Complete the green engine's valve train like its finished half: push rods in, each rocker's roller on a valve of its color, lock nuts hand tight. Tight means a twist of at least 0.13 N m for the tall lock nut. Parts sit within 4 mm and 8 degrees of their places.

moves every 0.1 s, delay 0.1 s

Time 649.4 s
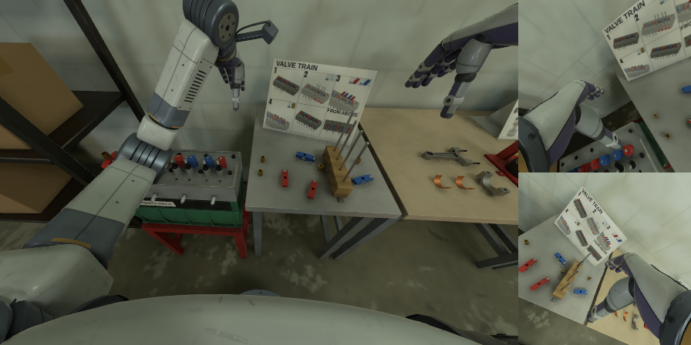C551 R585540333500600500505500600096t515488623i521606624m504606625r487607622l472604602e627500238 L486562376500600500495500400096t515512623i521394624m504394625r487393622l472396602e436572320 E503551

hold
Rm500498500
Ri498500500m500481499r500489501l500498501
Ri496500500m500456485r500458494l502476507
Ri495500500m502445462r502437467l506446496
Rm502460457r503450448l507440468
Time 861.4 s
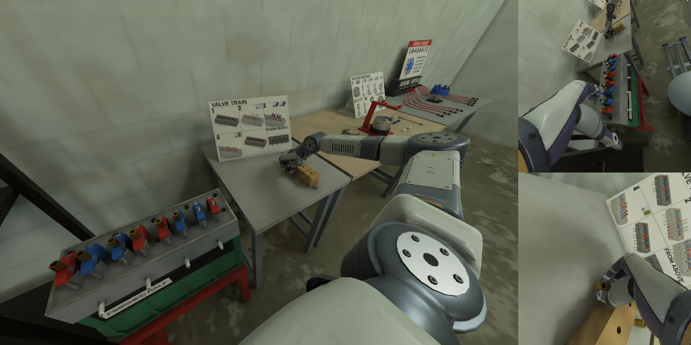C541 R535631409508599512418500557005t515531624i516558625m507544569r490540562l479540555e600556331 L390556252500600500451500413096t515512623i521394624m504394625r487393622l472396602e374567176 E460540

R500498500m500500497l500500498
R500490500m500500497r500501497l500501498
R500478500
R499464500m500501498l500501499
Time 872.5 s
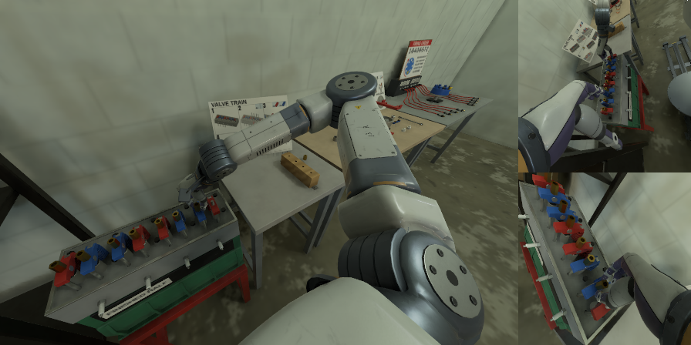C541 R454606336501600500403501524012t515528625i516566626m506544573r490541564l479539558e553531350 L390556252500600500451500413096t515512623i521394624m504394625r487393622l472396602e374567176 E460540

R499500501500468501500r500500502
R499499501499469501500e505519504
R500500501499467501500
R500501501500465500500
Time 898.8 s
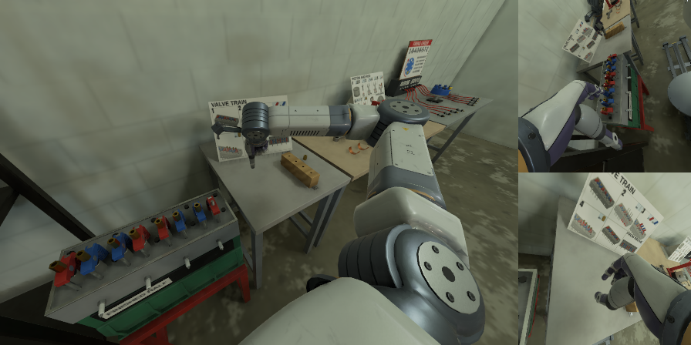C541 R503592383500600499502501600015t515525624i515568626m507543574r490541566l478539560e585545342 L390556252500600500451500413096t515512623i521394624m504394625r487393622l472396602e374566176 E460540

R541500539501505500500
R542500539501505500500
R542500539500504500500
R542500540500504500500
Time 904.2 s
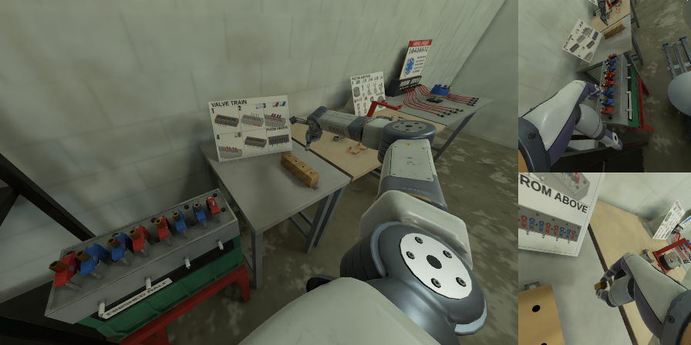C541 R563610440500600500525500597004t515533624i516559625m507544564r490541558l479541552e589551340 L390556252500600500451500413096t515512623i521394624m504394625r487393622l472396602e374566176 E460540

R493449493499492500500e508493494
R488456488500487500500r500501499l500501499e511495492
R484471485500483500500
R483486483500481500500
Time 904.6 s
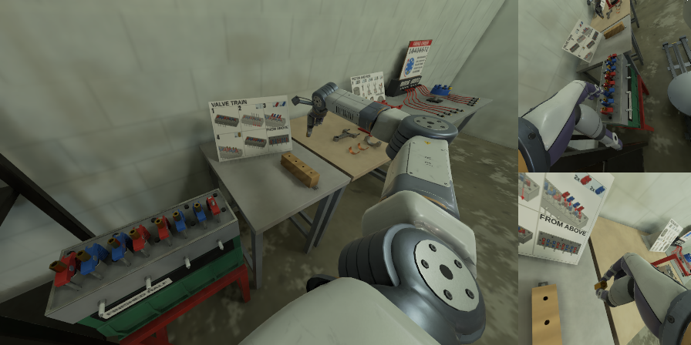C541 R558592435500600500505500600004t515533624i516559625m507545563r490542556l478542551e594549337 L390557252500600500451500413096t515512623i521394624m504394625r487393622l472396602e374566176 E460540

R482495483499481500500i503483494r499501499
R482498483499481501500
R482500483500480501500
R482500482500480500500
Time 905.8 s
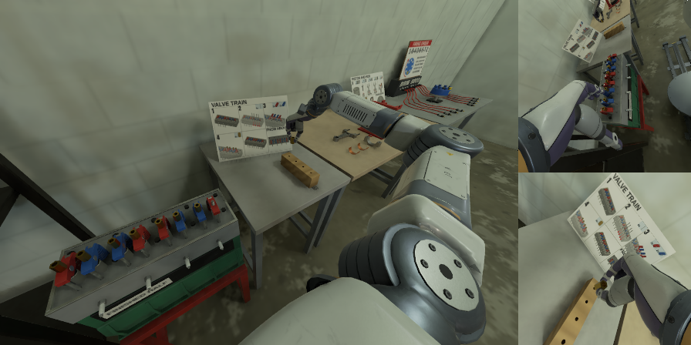C541 R536591413501600500429501571004t515533624i516559626m507545563r490543556l478542551e600552331 L390557252500600500451500413096t515512623i521394624m504394625r487393622l472396602e374566176 E460540

R481499483500481501500
R482499483500481500500
R482500483500481500500
R482500483499481500500
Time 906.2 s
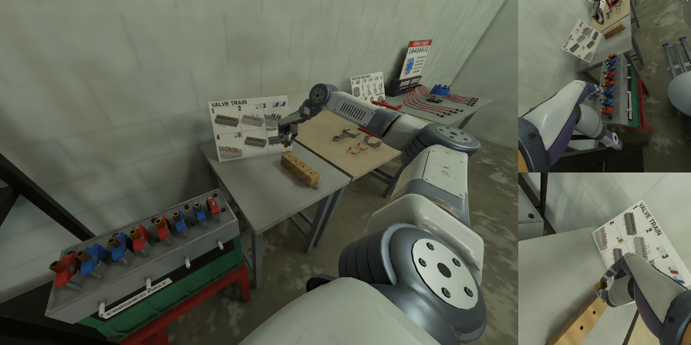C541 R527590404500600500411500545004t515533624i516559626m507545563r490543556l478542551e599552332 L390557252500600500451500413096t515512623i521394624m504394625r487393622l472396602e374566176 E460540

R482499482499481500500
R482499482500480501500
R482499482500480501500
R482500483499481500500e491495506
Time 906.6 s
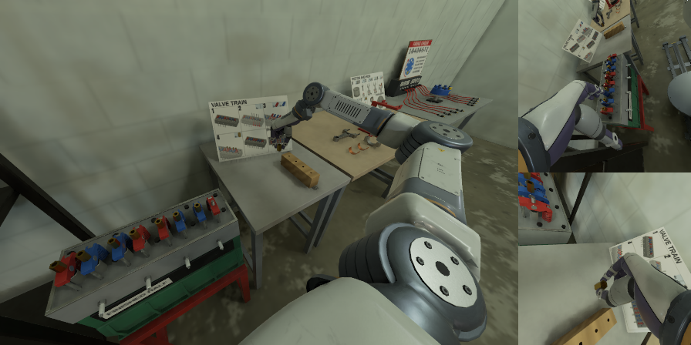C541 R520590398500600500402500521004t515533624i516559626m507545563r490543556l478542551e597551334 L390557252500600500451500413096t515512623i521394624m504394625r487393622l472396602e374566176 E460540

R482500483499481500500e490493507
R482499483500481500500
R482499482500481500500
R482499482499481500500
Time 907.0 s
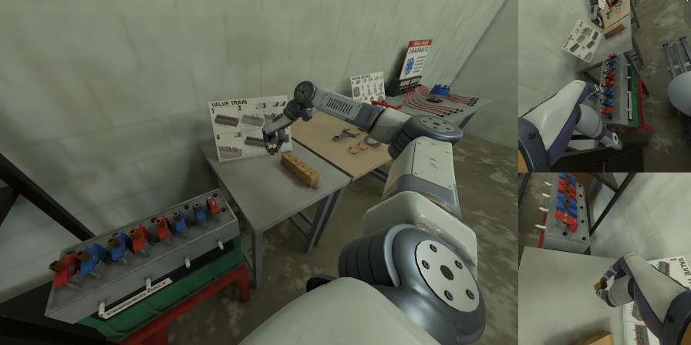C541 R512590390500600500400500493004t515533624i516559626m507545563r490543556l478542551e592549337 L390556252500600500451500413096t515512623i521394624m504394625r487393622l472396602e374566176 E460540

R481500483499481500500
R481500483500481500500
R481499482500480500500
R482499482499480500500
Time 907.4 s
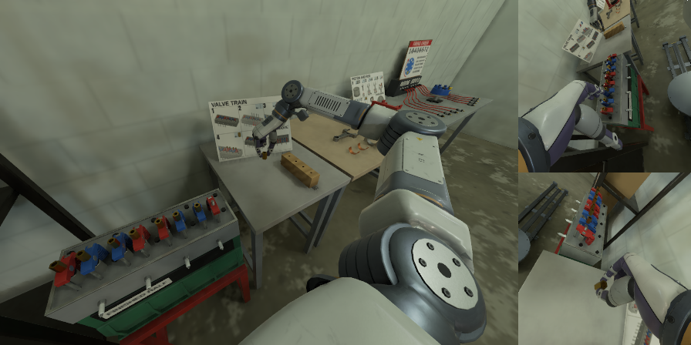C541 R503589382500600500408500462004t515533624i516559626m507545563r490543556l478542551e586548341 L390557252500600500451500413096t515512623i521394624m504394625r487393622l472396602e374566176 E460540

R482500483499481501500
R482500483500481501500
R482500482500481500500e481493509
R482499482500481500500
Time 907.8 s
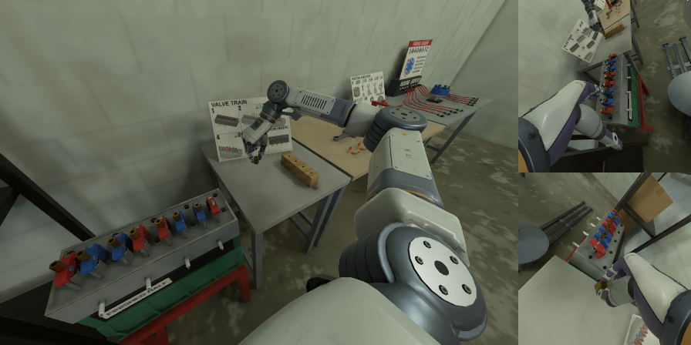C541 R497589375500600499420500440004t515533624i516559626m507545563r490543556l478542551e579546345 L390556252500600500451500413096t515512623i521394624m504394625r487393622l472396602e374566176 E460540

R482499483500481500500
R482499483499481500500
R482500483499481500500
R481500482500481500500
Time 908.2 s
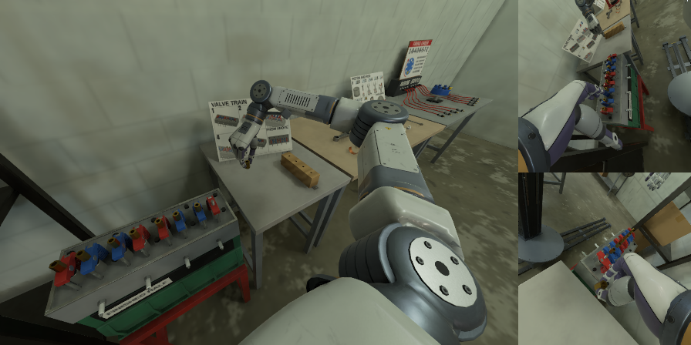C541 R489589367500600499440499420004t515533624i516559626m507545563r490543556l478542551e570545349 L390556252500600500451500413096t515512623i521394624m504394625r487393622l472396602e374566176 E460540

R481499482500481500500
R482499482500481500500
R482500483499481500500e475495505
R482499483499481500500
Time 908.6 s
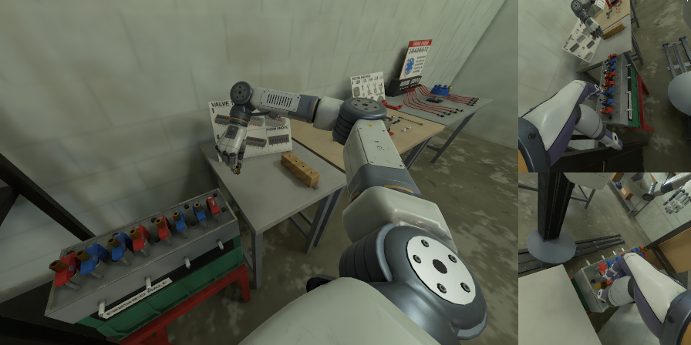C541 R480589359500600499468499405004t515533624i516559626m507545563r490543556l478542551e559544352 L390556252500600500451500413096t515512623i521394624m504394625r487393622l472396602e374566176 E460540

R482499483500481500500
R482500482500481500500
R482500482500481500500
R482499483500481500500
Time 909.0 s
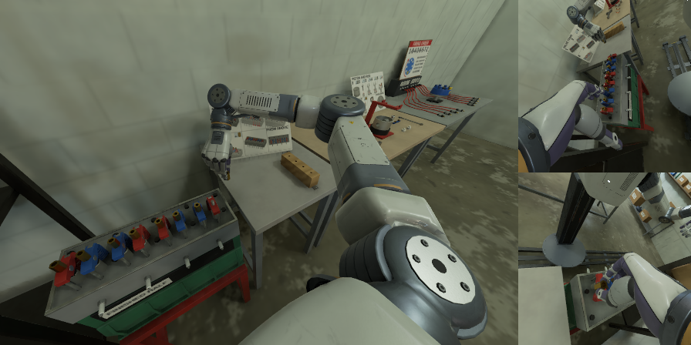C541 R473589351500600499496499400004t515533624i516559626m507545563r490543556l478542551e547543353 L390556252500600500451500413096t515512623i521394624m504394625r487393622l472396602e374566176 E460540

R481499482500480500500e470497500
R482500482500481500500t503518494r500501500e471496499
R483504484500482500500e474499498
R486510486500485500500e476504499
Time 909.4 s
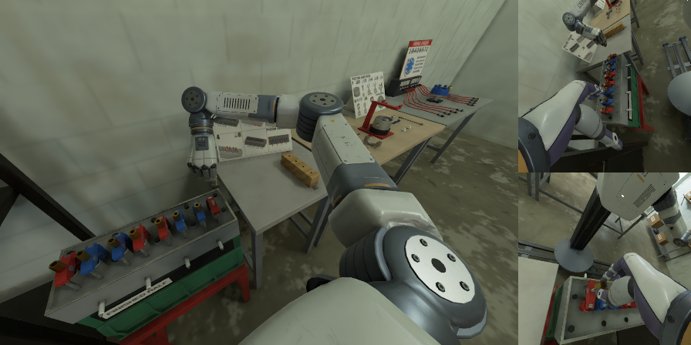C541 R465590344500600499524499403004t516533624i516559626m507545563r490543556l478542551e535542353 L390556252500600500451500413096t515512623i521394624m504394625r487393622l472396602e374566176 E460540

R490517490500490500500e484506499 Le500502503
R495521495500495501500e492506500
R499521499e497509501
R500518500500499500500e498510501
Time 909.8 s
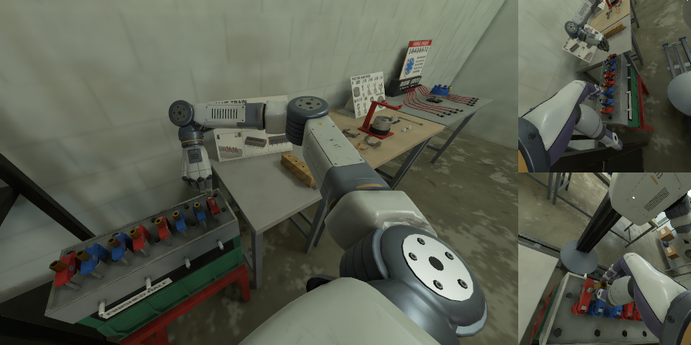C541 R463598342500600499530499405004t516533624i516559626m507545563r490543556l478542551e531545353 L390556252500600500451500413096t515512623i521394624m504394625r487393622l472396602e374567176 E460540

R500512500e499505500
R500506500
hold
R500500500
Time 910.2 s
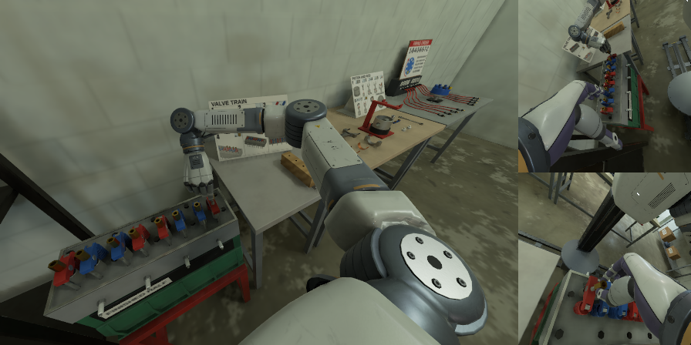C541 R463600342500600499531499405004t516533624i516559626m507545563r490543556l478542551e530546353 L390556252500600500451500413096t515512623i521394624m504394625r487393622l472396602e374567177 E460540

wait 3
R500503500499500500500
R500505500
R500506500499500500500
R500505500
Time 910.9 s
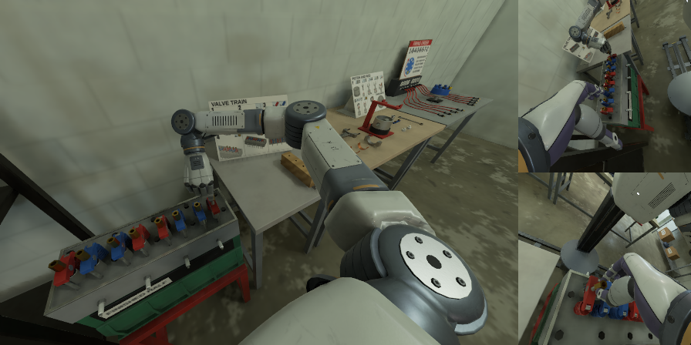C541 R463601342500600498531498405004t516533624i516559626m507545563r490543556l478542551e530547353 L390556252500600500451500413096t515512623i521394624m504394625r487393622l472396602e374567177 E460540

R500505500
R500504500
hold
R500501501
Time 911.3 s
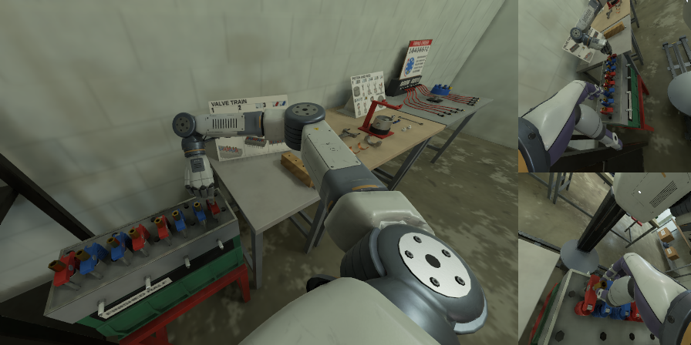C541 R463603342500600498531498405004t516533624i516559626m507545563r490543556l478542551e530548353 L390556252500600500451500413096t515512623i521394624m504394625r487393622l472396602e374567177 E460540

hold
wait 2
R500504499501500500500
R500506499502502500500
R500505500502511500500
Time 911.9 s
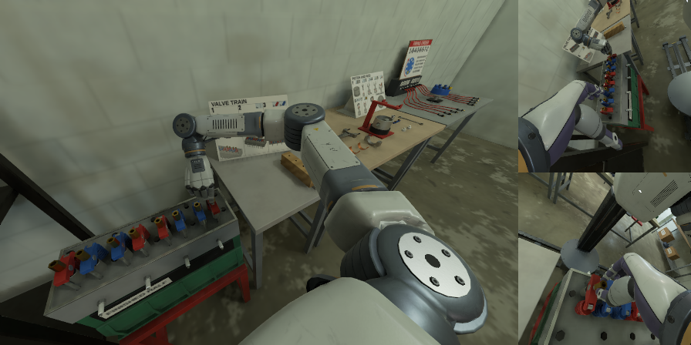C541 R463604342500600499531499405004t516533624i516559626m507545563r490543556l478542551e530549353 L390556252500600500451500413096t515512623i521394624m504394625r487393622l472396602e374567177 E460540

R500501500501523501500
R500501500500537501500e531499503
R500501501500547500500
R500501501500552500500e546498499
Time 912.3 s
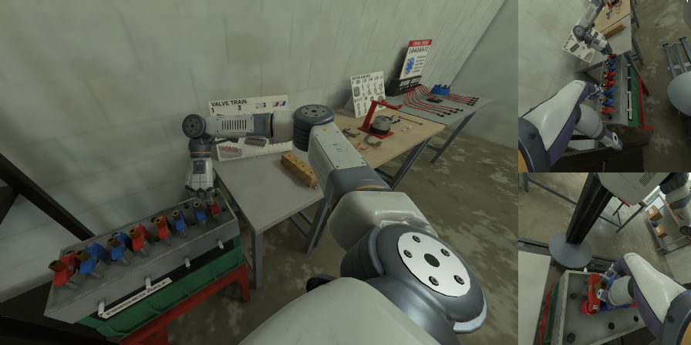C541 R463606342500600500490500400004t516533624i516559626m507545563r490543556l478542551e543550354 L390557252500600500451500413096t515512623i521394624m504394625r487393622l472396602e374567176 E460540

R501501501500552501500
R501501501500553501500e546492493
R501501501500552500500
R501501500500546501500e530483491
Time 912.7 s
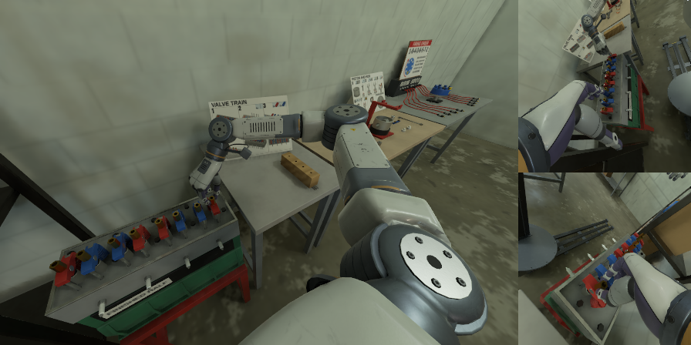C541 R463606343501600500418501443004t515533624i516559626m507545563r490543556l478542551e561546352 L390557252500600500451500413096t515512623i521394624m504394625r487393622l472396602e374567176 E460540

R501501500500540501500
R501501500500538500500
R500501500500536500500
R501501500500534500500e501481496
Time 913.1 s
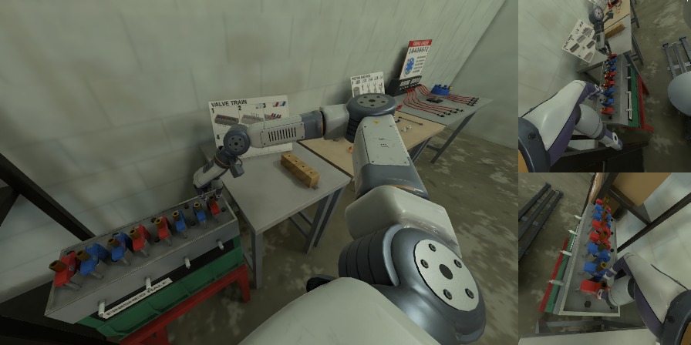C541 R463606343500600500401500490004t515533624i516559626m507545563r490543556l478542551e567539349 L390556252500600500451500413096t515512623i521394624m504394625r487393622l472396602e374567176 E460540

R501501499500534500500
R501501499501536499500
R501501499501538499500
R501501500501542499500e475494505
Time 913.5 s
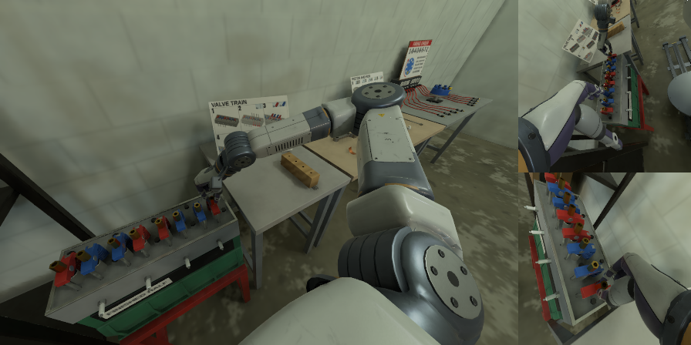C541 R464606343500600499411500546004t514533624i516559626m507545563r490543556l478542551e564535349 L390557252500600500451500413096t515512623i521394624m504394625r487393622l472396602e374567176 E460540

R501501499500547499500
R500501499501551499500e451489506
R500501499501553499500
R500501499501553499500e442492500
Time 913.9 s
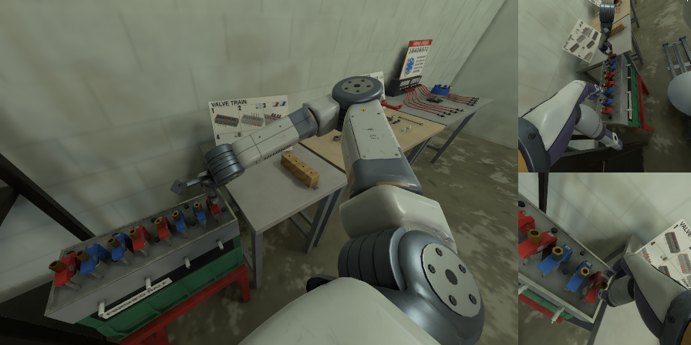C541 R464606343499600499455500589004t514533624i516560626m507545563r490543556l478542551e547532351 L390557252500600500451500413096t515512623i521394624m504394625r487393622l472396602e374567176 E460540

R500501499500553498500t505517495i503482493
R500501499500548498500
R500501499500538498500e464502496
R500501499500526499500t502509497i501490497
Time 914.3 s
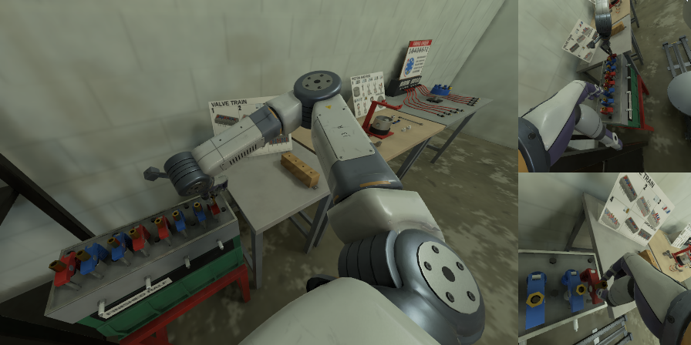C541 R464606343499600500531501595004t515533624i516559626m507545563r490543556l478542551e529532350 L390556252500600500451500413096t515512623i521394624m504394625r487393622l472396602e374567177 E460540

Rt500501500i500499500
R499501499500497499500t500498500i500502500
R500501499500484498500t500496500i500503500
R500500500500472499500t500494500i500505499m500500502r500499502l500499501
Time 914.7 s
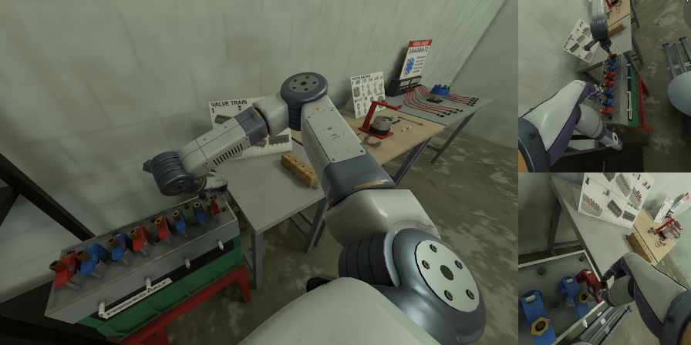C541 R464606342499600500535501594006t515532625i516563626m507545563r490543556l478542551e528532350 L390556252500600500451500413096t515512623i521394624m504394625r487393622l472396602e374567176 E460540

R500499500500459500500t500496500i499505499m500500504r500498503l500498504e534496503
R500499500501451500500i499503499m500499504r500498507l501497504
R501499500501448500500i499500500m499498505r500500504l501499505
R501500501500447501500i500499500m499498505r500500503e556507498
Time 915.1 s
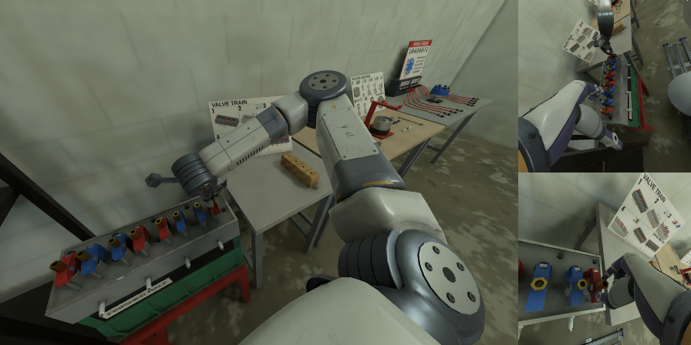C541 R464606342501600500466500594013t515527624i515567625m507543568r490541562l478539555e545532351 L390557252500600500451500413096t515512623i521394624m504394625r487393622l472396602e374567176 E460540

R501500501500447501500r500500502l500500503
R500499500500451501500r500500502
R500499500500456500500i500499500m500500502r500500502l500500502e531502493
R500500501500459500500
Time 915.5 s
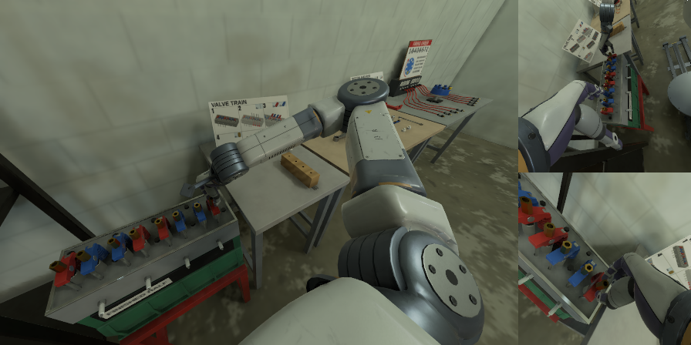C541 R464606342501600500416501555012t515527624i515567625m506542571r490541564l478539558e563534349 L390557252500600500451500413096t515512623i521394624m504394625r487393622l472396602e374567176 E460540

R499499501500463501500m500501502r500499501l501500501e514498496
R499499502499466501500r500499501
R499499502499467501500e505515502
R499500501500466501500m500501501e502528505
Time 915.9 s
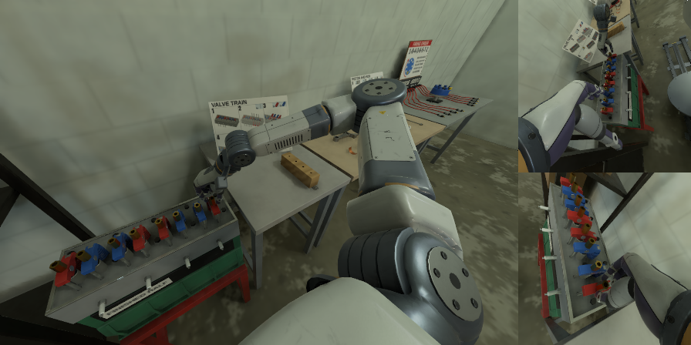C541 R464606343500600500400500504012t515527624i515566625m506542573r490540565l479539559e567536348 L390557252500600500451500413096t515512623i521394624m504394625r487393622l472396602e374567176 E460540

R501501500500463500500m500501501
R500500500500462500500m500501501
R499500500500457500500
R499500500500451500500
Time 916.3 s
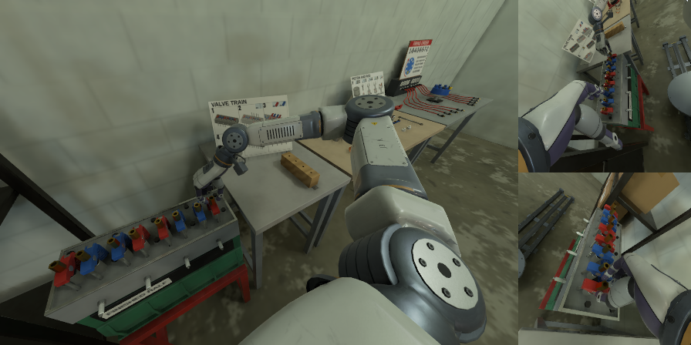C541 R464606343500600500417500445012t515527624i515566625m506543574r490540566l479539559e562545351 L390556252500600500451500413096t515512623i521394624m504394625r487393622l472396602e374567177 E460540

R500500500500448500500e461509508
R500500500500448500500
R499500500500448500500e451503504
R499500499500447500500
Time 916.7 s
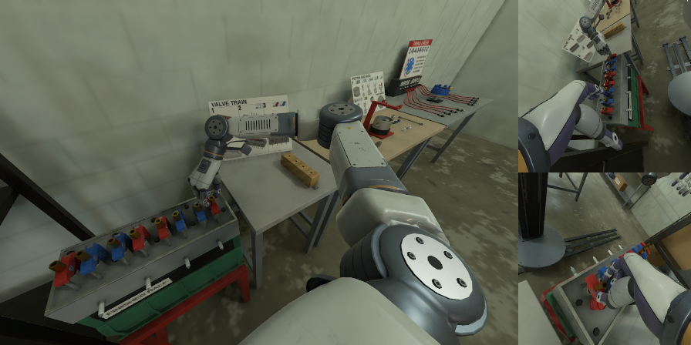C541 R464605342499600500468500405012t515527624i515566625m506543574r490540566l479539559e544548354 L390556252500600500451500413096t515512623i521394624m504394625r487393622l472396602e374567176 E460540

R500500500501447500500e453498498
R500501500501448499500t500504500i500496500
R500500500501456499500t500505500i500495500
R500500500501466499500t500505500i500495500e475495495
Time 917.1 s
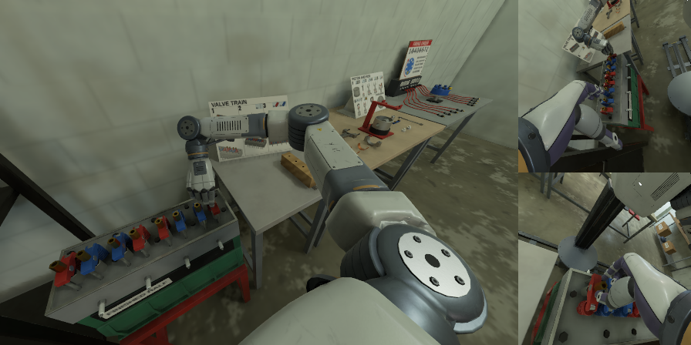C541 R463606342499600499542499409010t515529624i515564626m506543574r490540566l479539559e527549352 L390557252500600500451500413096t515512623i521394624m504394625r487393622l472396602e374567176 E460540

R500500501502479499500t500499500i501495500
R500500501502489499500t500499500i501495500
R500500500501495500500t500503499i500498499
Rt501510497i501492497m500500499r500500499l500500499
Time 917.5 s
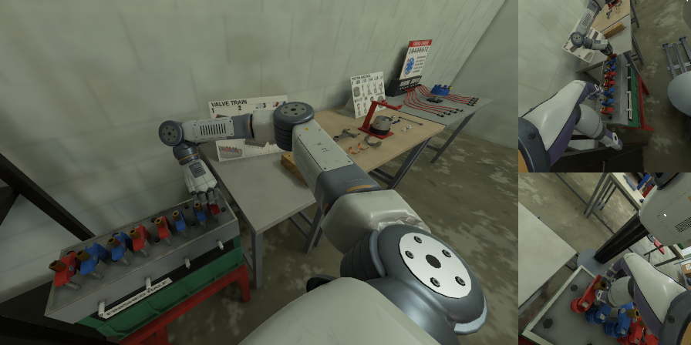C541 R463605342500600500566500425007t515530625i516560626m506544574r490540566l479539559e523547352 L390556252500600500451500413096t515512623i521394624m504394625r487393622l472396602e374567177 E460540

R500500501t501516496i502487495m500500497r500500497l500500497
Rt501518495i503483494
R500499500500501500500m500500497r500500497l501501497
R500500500500509500500m500500497r500500497
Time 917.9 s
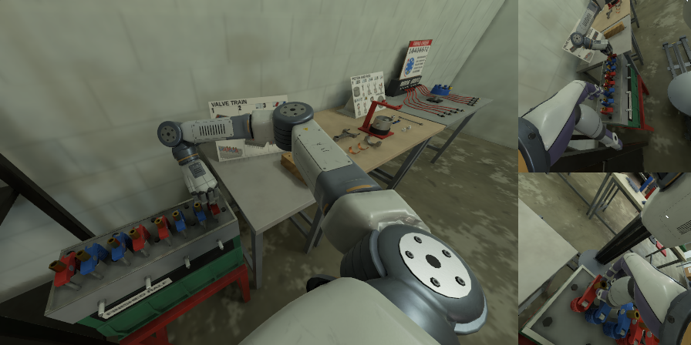C541 R463605342500600500566500425004t515533624i516559625m506544571r490540563l479539557e523547351 L390556252500600500451500413096t515512623i521394624m504394625r487393622l472396602e374567177 E460540

R500500500500520500500m500500497l501501498
R500500500500534500500m500500497r500500497l500500498e523501504
R500500500500546500500
R500500501500551500500t503516495m500500497r500501497l500500498e543500504
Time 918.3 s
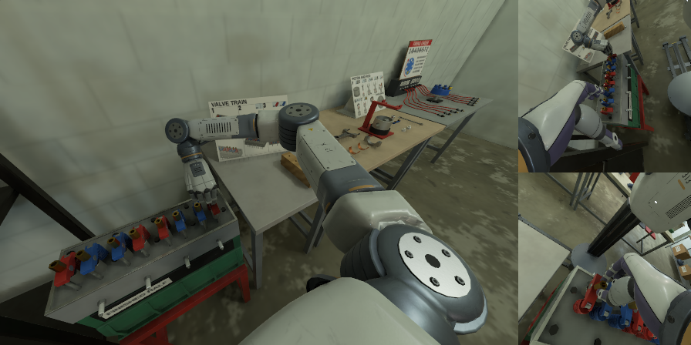C541 R463605342500600500534500406004t513533624i516559625m506544568r490540559l479540554e532548353 L390556252500600500451500413096t515512623i521394624m504394625r487393622l472396602e374567177 E460540

R500500501499552500500
R501500500499552501500t504516495m500500497l500501498e548499500
R501500500500553501500
R501500500500554500500m500501498r500501499l500501499e546493494
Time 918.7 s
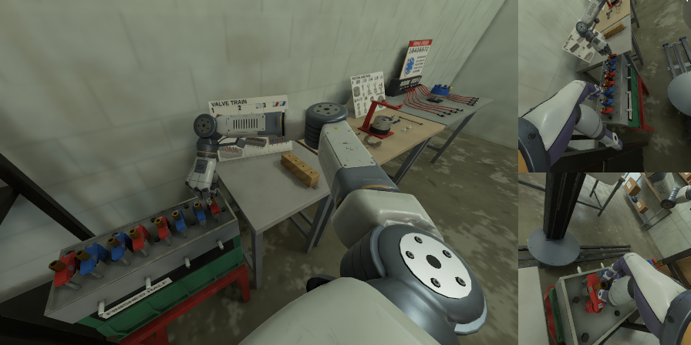C541 R463606343500600500459500409004t513533624i516559625m507544565r490541557l478541552e551548353 L390557252500600500451500413096t515512623i521394624m504394625r487393622l472396602e374567176 E460540

R501500500500553500500
R501500500500547501500t505517495m500501499r500501499e532485491
R501500499501541501500
R501500499501538501500e516479492
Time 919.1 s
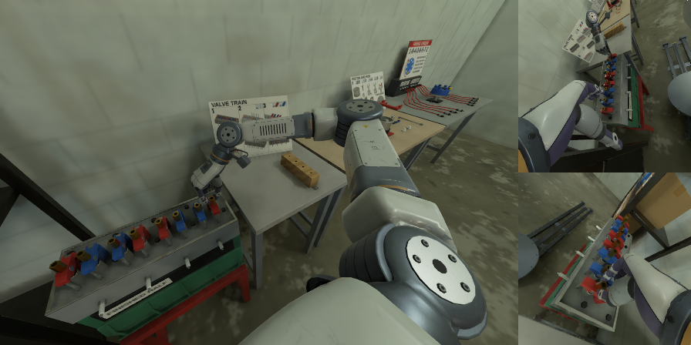C541 R463606343500600500406500466004t513533624i516559625m507545563r490542556l478542551e565542350 L390557252500600500451500413096t515512623i521394624m504394625r487393622l472396602e374567176 E460540

R501500499500536501500
R501500498500535500500e505494497
R501500498500534499500e502509501
R500501499501537499500t506516494r499501500e498517505
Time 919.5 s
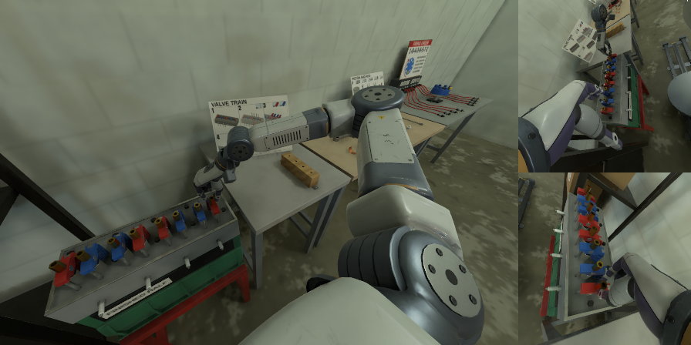C541 R464606343500600499401500511004t513533624i516559625m507545563r490542556l478542551e568539348 L390556252500600500451500413096t515512623i521394624m504394625r487393622l472396602e374567176 E460540

R500500499501542500500
R500500498501546500500
R500500498501550499500
R499500498501552499500e450493508
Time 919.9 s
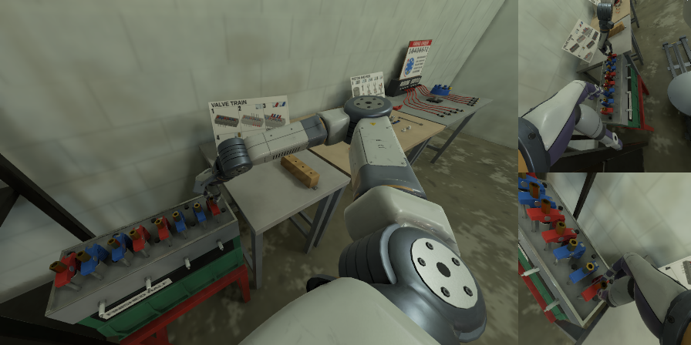C541 R464606343500600499433501574004t514533624i516560626m507545563r490543556l478542551e559543351 L390557252500600500451500413096t515512623i521394624m504394625r487393622l472396602e374567176 E460540

R499500498501553499500
R499500498501553499500e443496503
R499500498500553499500e444497499
R499500498500546498500t506516495i502484494e452489495
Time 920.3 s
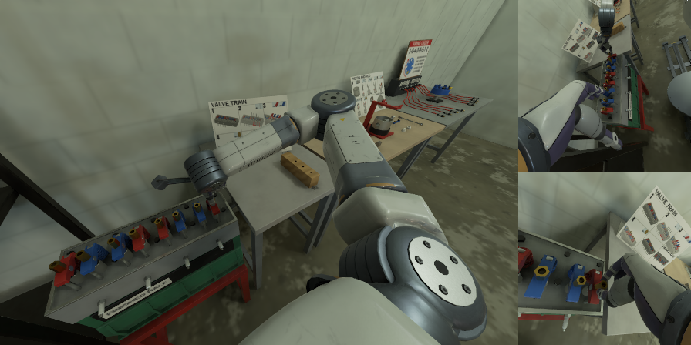C541 R464606343499600499494501600004t514533624i516560626m507545563r490543556l478542551e537540353 L390557252500600500451500413096t515512623i521394624m504394625r487393622l472396602e374567176 E460540

R499500498501537498500e461481492
R499499499501524499500t503508498i501492497e474483492
R499499499500510499500t499500500i501500500
R499500500500496499500t499498500i500502500
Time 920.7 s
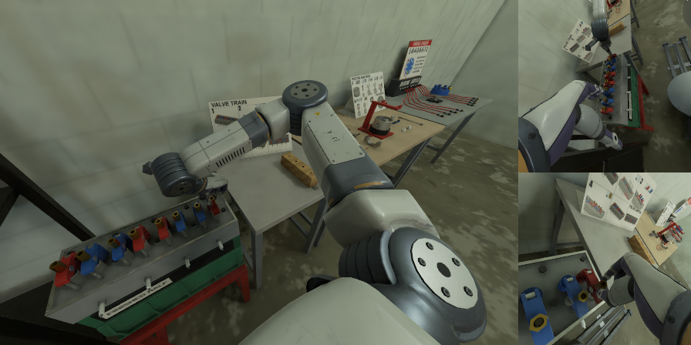C541 R464606343499600500540501592005t515533624i515561626m507545563r490543556l478542551e527535350 L390557252500600500451500413096t515512623i521394624m504394625r487393622l472396602e374567177 E460540

R499500500500483499500t499495500i500503500
R500500500500470500500i500503500e523495502
R500500500500458500500
R500499500500451500500i500502500m500500501
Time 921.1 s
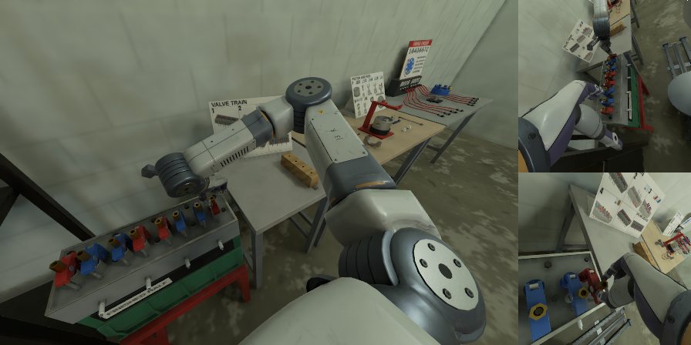C541 R464606343500600499501501600011t514529624i516565626m507545563r490543556l478542551e536533351 L390557252500600500451500413096t515512623i521394624m504394625r487393622l472396602e374567177 E460540

R501499500500450500500t501500500m500501503r500500503l500499504e552503501
R501500500500449501500m500499506r500497506l500499503
R500500500500448501500t501500500m500496506r500499504l501498506e552508495
R500500500500450501500m500498506r501497504l501499504
